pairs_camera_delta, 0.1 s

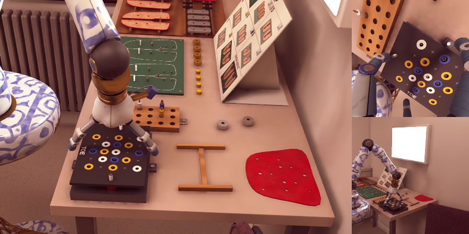R -139 46 1031, -6 62 78, -4 78 -62, 142, tips 0 -57 151, 92 39 134, -92 40 134. Base. Camera 702, 4 -81 -58

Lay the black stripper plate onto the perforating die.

position x=+1 y=-19 z=-14 rotation rx=-4.6 ry=+0.1 rz=-0.5 thumb thumb_x=+0 thumb_y=+0 thumb_z=+0 index index_x=+2 index_y=+4 index_z=-1 middle middle_x=-2 middle_y=+4 middle_z=-1 | base forward=+0 left=+0 turn_left=+0.0
